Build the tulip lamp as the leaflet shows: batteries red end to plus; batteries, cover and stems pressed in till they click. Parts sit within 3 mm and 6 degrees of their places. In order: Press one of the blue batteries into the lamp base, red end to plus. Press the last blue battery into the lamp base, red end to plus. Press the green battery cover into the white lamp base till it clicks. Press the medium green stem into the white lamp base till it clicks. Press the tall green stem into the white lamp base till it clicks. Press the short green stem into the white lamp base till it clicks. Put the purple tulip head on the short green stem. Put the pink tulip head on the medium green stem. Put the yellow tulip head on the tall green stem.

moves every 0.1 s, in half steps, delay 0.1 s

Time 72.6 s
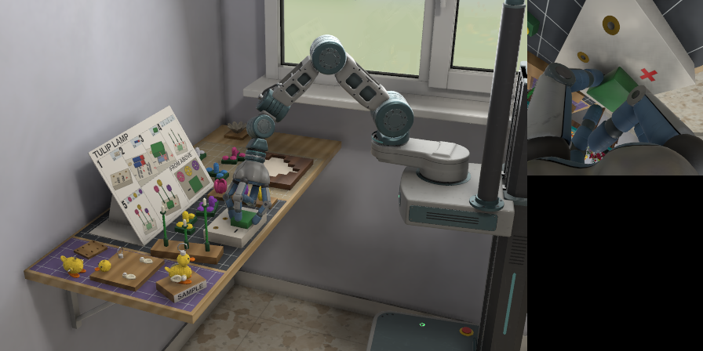C525 R481728667481586454592499460050t500465658i476500599m500533659r459500658e541622708

R499518502t500512497
R499518502t500516497
hold
hold
Rt500505500
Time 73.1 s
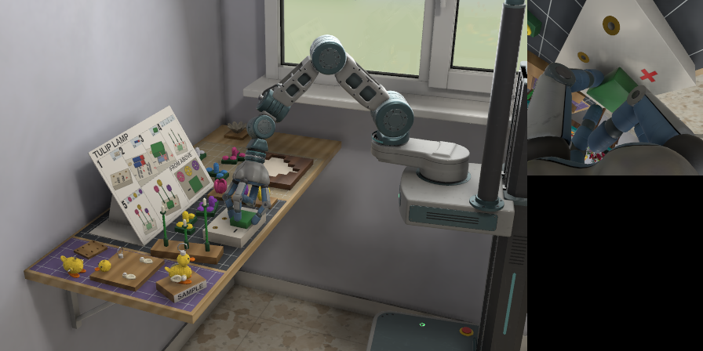C525 R480728667480586454592500460049t500467658i476500599m500535660r459500658e541622708

Rt500507499
Rt500509498
Rt500513497
Rt500516496
Rt500518494
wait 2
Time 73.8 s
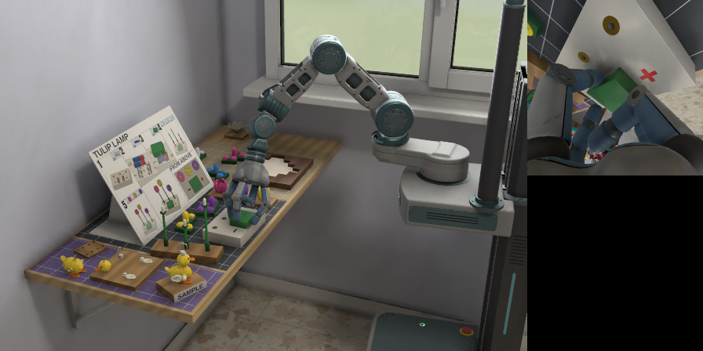C525 R480728668479586454592501460049t500467659i476500599m500535660r459500658e542622708

hold
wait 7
R507510497
R507502497
hold
R507502497
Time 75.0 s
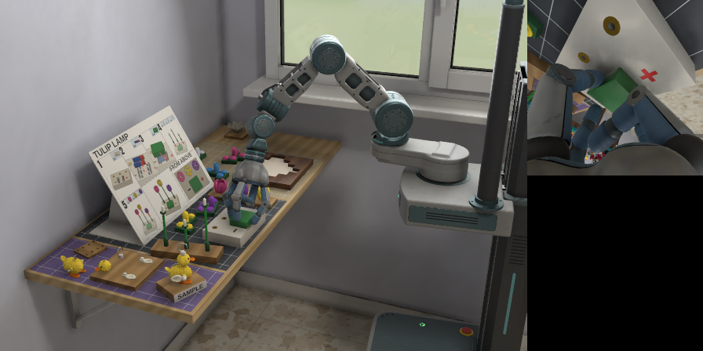C525 R480728668480587454591500460049t500467658i476500599m500535660r459500658e542621708

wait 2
Rt500479499m500514500
Rt500480498
Rt500481497m500513499
Rt500480497m500508500
Rt500498500m500500499
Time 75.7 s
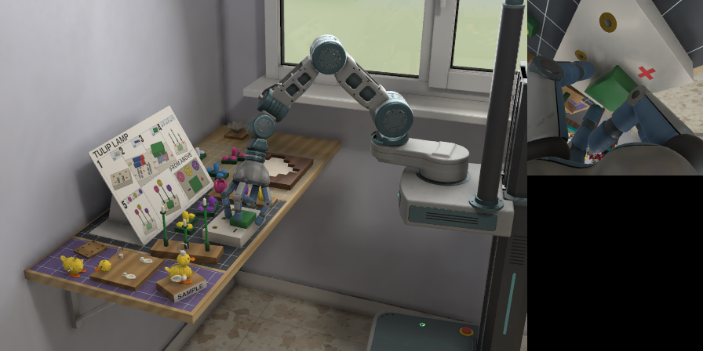C525 R481728667481587454592499460078t500449657i476500599m500546660r459500658e542621708

Rt500506502m500498499
Rt500513502m500497498
Rt500509501
Rt500505500
Rt500504500
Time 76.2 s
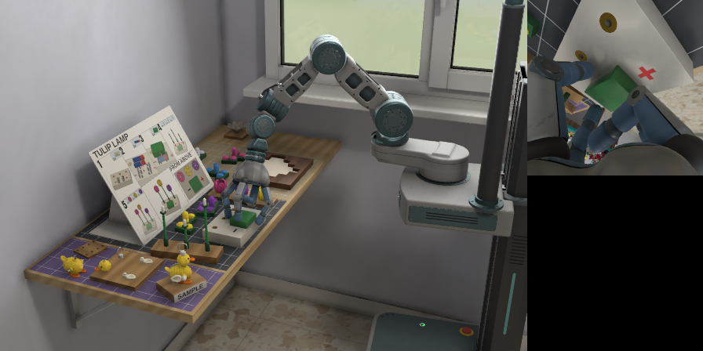C525 R481728667481587454592499460074t500453657i476500599m500545658r459500658e542621708

hold
Rt500501500
hold
Rt500498500
Rt500497501
R498502499t500497501
Rt500497501
Rt500498500
hold
Rt500500499
Rt500501499
R500498500t500502499
R502492501t500503500
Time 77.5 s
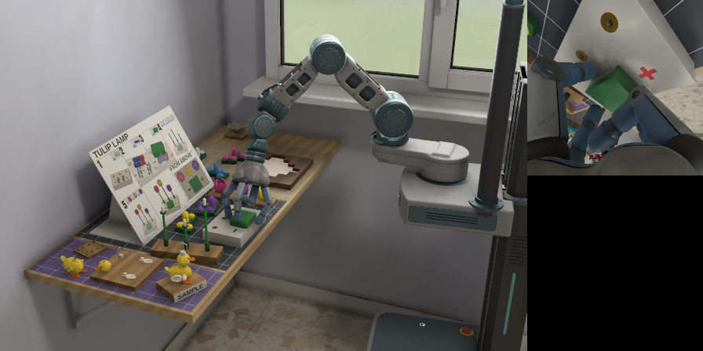C525 R480728667481587454592499460072t500454657i476500599m500545658r459500658e542621708

R502480504t500502500
R503468507t500500501
R503460507
R501458505
R502468504
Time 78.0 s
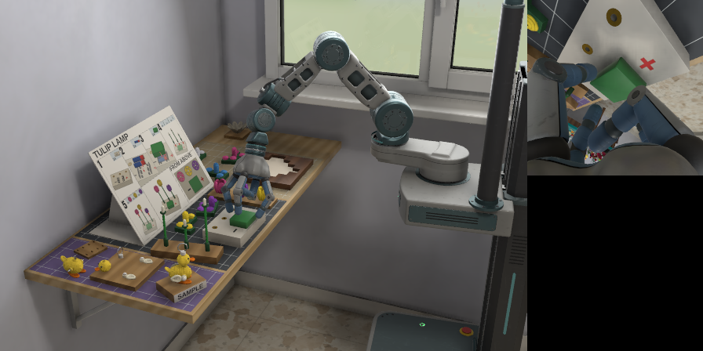C525 R481721668481587454592499460071t500455658i476500599m500545658r459500658e546617709

R501484503
hold
hold
hold
R485488493500504500500t500507500i513500531m500494500r506500500
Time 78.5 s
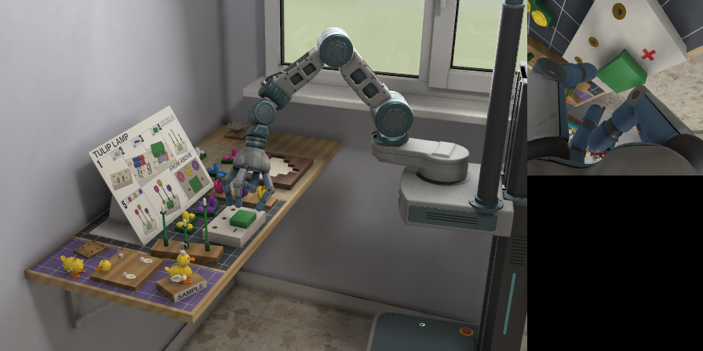C525 R481718669481587454592499460071t500455658i476500599m500545658r459500658e547617709

R470474484503508499500t500513500i551500559m500488500r512500500
R453464474507520500500t500513500m500488500r512500500
R438456467512536500500t500512500m500488500r505500500
R423448461513550501500t500506500m500495500r505500500
R412442456511558505500t500504500m500495500
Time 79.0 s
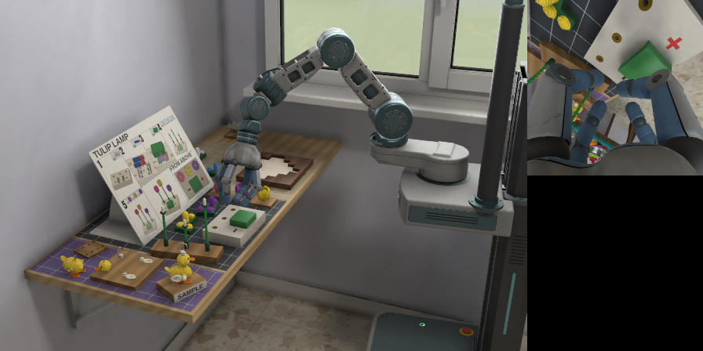C525 R470710663473589463582501443043t500470658i523500656m500532658r470500658e547615699

R406440455506562506500t500503499i499500500m500496499r505500499
R403442455499562509500t500501500i501500500m500497500r501500500
R403450451494560510500
R407462446491556511500t500499500
R417474448489546510500
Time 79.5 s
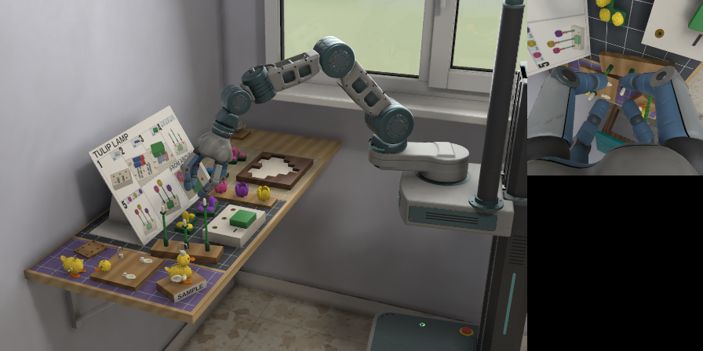C525 R448696653456588482546505411036t500473658i526500657m500528657r473500657e543618684

R430484453489534510500
R446492465493520508500
R463498475
R479500488
hold
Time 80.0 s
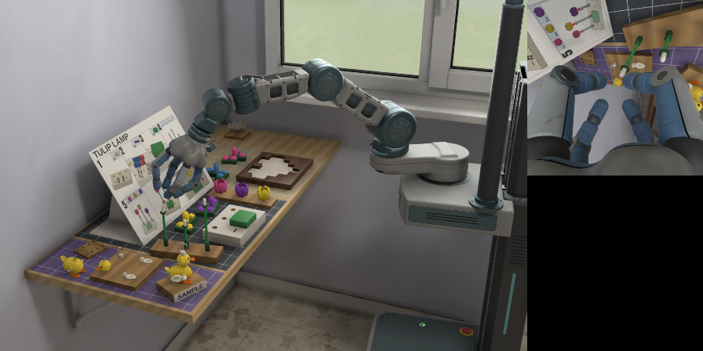C525 R431692642448584489521500402036t500472657i527500657m500528658r473500658e534630671

hold
hold
hold
R498518499
R498536499
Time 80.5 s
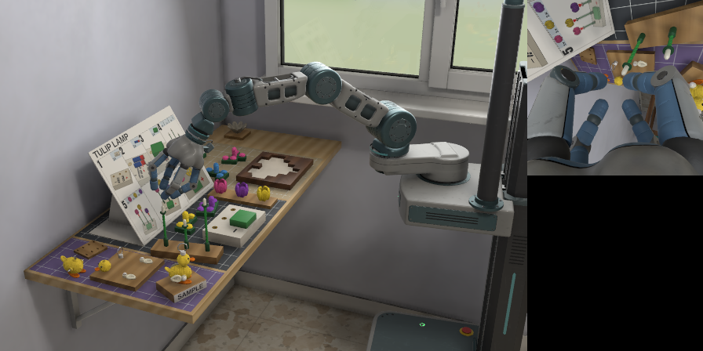C525 R430692642447584489521500402036t500472657i527500657m500528658r473500658e533631671

R495550497
R494550499
R494540499
R496530500
R498514499
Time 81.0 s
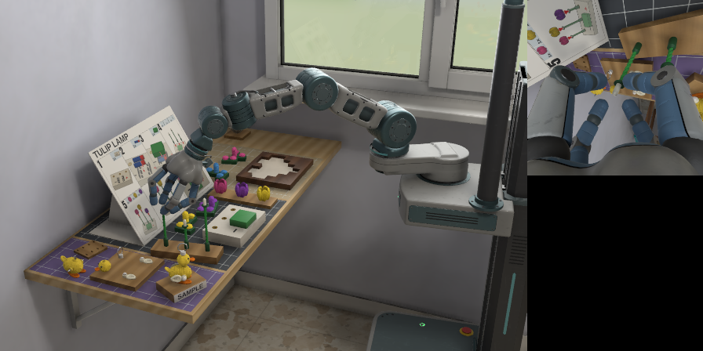C525 R429704641447584489521500402036t500472657i527500657m500528658r473500658e531634670

hold
R500500500
R500500500
hold
Rt500515501m500491501
hold
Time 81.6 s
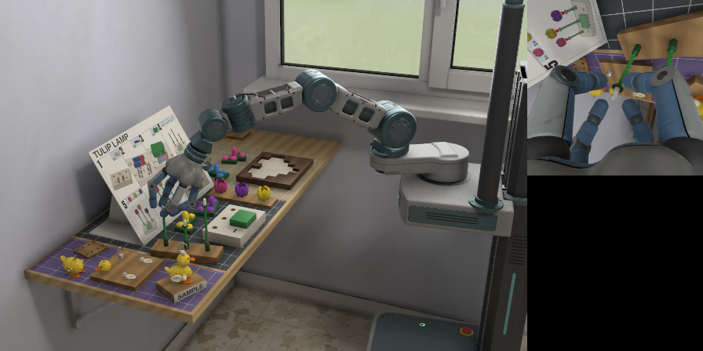C525 R429705641447584489521500402036t500473657i527500657m500528658r473500658e530635670

Rt500516500m500491501
Rt500508499m500491500
Rm500490499
hold
Rm500493498
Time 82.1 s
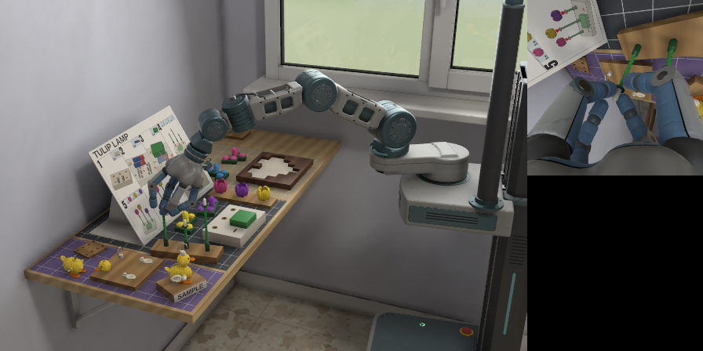C525 R429705641447584489521500402006t500490658i527500657m500514659r473500658e530635670

Rt500502499m500490497
Rt500503498m500487495
Rt500505497m500485494
Rt500507496m500484492
Rt500509495m500484491
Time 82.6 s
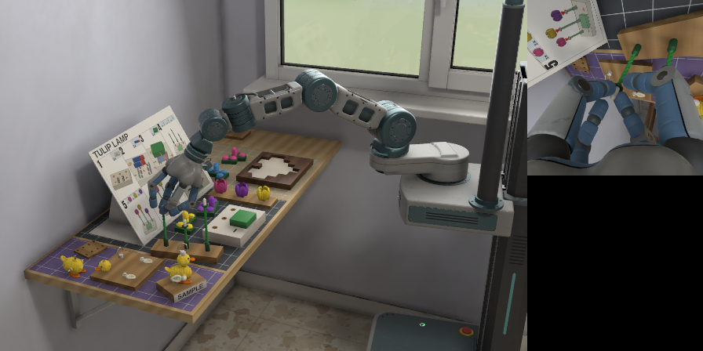C525 R429705641447584489521500402003t500488658i527500657m500510659r473500658e530635670

Rt500512493m500487492
R500498500
R500488500
R500476500
R500466500
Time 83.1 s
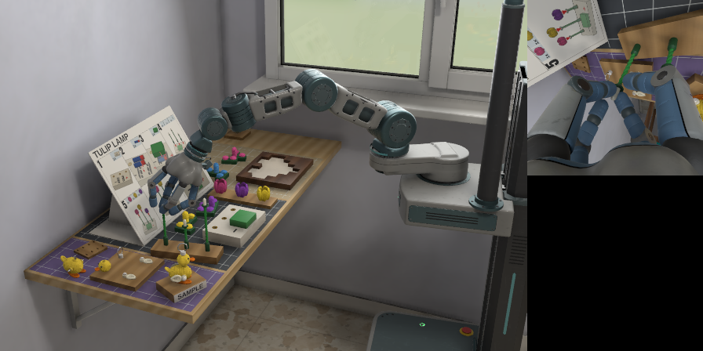C525 R429704641447584489521500402003t500489657i527500657m500511659r473500658e531635670

R505460503
R527464517501502498500
R556472534
R580476549504500498500
R592478556505500496500
